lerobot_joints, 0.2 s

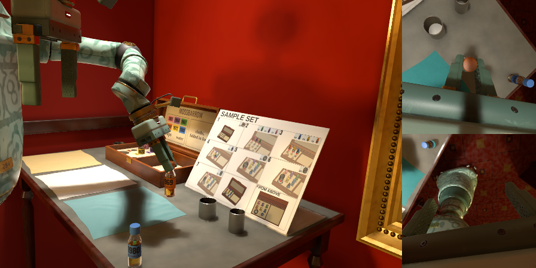R joints 115 55 -89 127 -111 119 -147, 352 -213 1159, 0 0 -100, 0 -100 0, 110. L joints 92 33 -106 113 -153 77 58, 499 92 967, 49 -13 -86, -23 -97 1, 20. Torso joints 375. Base. Camera 557 -681 1200, 2 98 -19, 100 -1 5
{"right_j1.pos": 114.7, "right_j2.pos": 54.6, "right_j3.pos": -88.8, "right_j4.pos": 127.1, "right_j5.pos": -111.0, "right_j6.pos": 119.1, "right_j7.pos": -146.7, "right_grip.pos": 100, "left_j1.pos": 91.5, "left_j2.pos": 32.9, "left_j3.pos": -106.5, "left_j4.pos": 113.0, "left_j5.pos": -153.3, "left_j6.pos": 76.8, "left_j7.pos": 58.1, "left_grip.pos": 18, "t1.pos": 375.4, "forward.pos": 0.0, "left.pos": 0.0, "turn_left.pos": 0.0}

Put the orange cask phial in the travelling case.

{"right_j1.pos": 114.9, "right_j2.pos": 54.6, "right_j3.pos": -88.7, "right_j4.pos": 127.1, "right_j5.pos": -110.9, "right_j6.pos": 119.3, "right_j7.pos": -146.7, "right_grip.pos": 100, "left_j1.pos": 93.0, "left_j2.pos": 41.6, "left_j3.pos": -107.8, "left_j4.pos": 118.4, "left_j5.pos": -153.7, "left_j6.pos": 76.9, "left_j7.pos": 58.1, "left_grip.pos": 11, "t1.pos": 374.6, "forward.pos": 0.1, "left.pos": 0.0, "turn_left.pos": 0.0}
